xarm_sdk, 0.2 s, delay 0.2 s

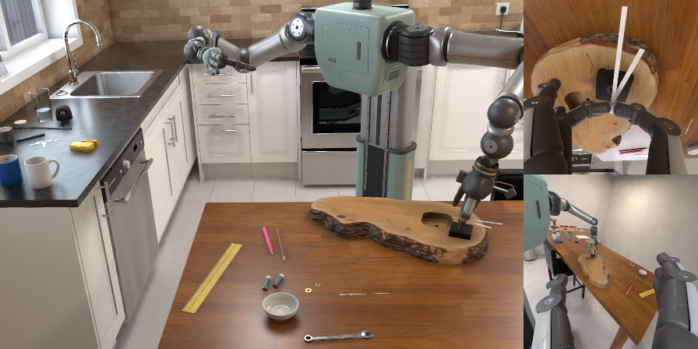R 427 -226 399, 1 100 -7, 96 1 28, 126, tips 0 -75 145, 23 74 147, 0 74 147, -23 74 147. L 294 566 84, 12 -23 -97, 89 45 0, 3, tips 0 13 128, 23 -78 145, 0 -8 130, -23 -78 145. Camera 1540 1221 863, -58 -69 -43, -75 66 -4
right.set_servo_cartesian([426.7, -226.5, 398.7, 104.0, -73.3, 165.8])
right.set_gripper_position(850)
right.move_thumb(0.0, -75.3, 145.1)
right.move_index(23.0, 73.6, 146.7)
right.move_middle(0.0, 73.6, 146.7)
right.move_ring(-23.0, 73.6, 146.7)
left.set_servo_cartesian([294.5, 566.3, 84.4, -179.9, 15.1, 116.7])
left.set_gripper_position(20)
left.move_thumb(0.0, 13.1, 128.0)
left.move_index(23.0, -78.2, 145.0)
left.move_middle(0.0, -7.6, 130.0)
left.move_ring(-23.0, -77.6, 145.0)

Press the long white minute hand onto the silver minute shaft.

right.set_servo_cartesian([427.0, -225.6, 399.1, 104.1, -73.3, 165.8])
left.set_servo_cartesian([294.2, 566.7, 89.7, -179.7, 15.1, 116.8])
left.set_gripper_position(0)
left.move_thumb(0.0, 9.9, 126.9)
left.move_index(23.0, -78.8, 144.6)
left.move_middle(0.0, -0.9, 127.3)
left.move_ring(-23.0, -79.1, 144.3)
